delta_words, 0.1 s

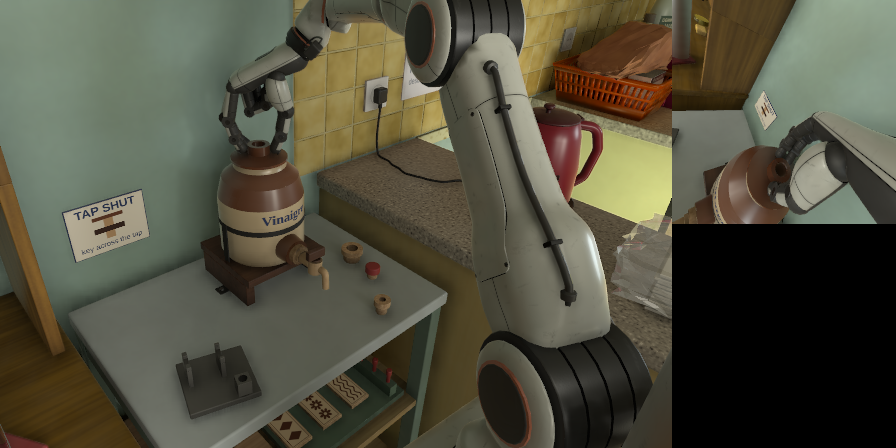R -136 391 945, -1 100 0, -99 -1 13, 41, tips 22 34 177, 34 97 178, 9 97 179, -14 61 79, -31 60 72. Base. Camera 699, 2 52 86, 100 -4 0

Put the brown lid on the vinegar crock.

R right 1 up 7 near 1 tipaway 1 open 15t500493500i500507500m500509499r500496507l501497506 B500500500
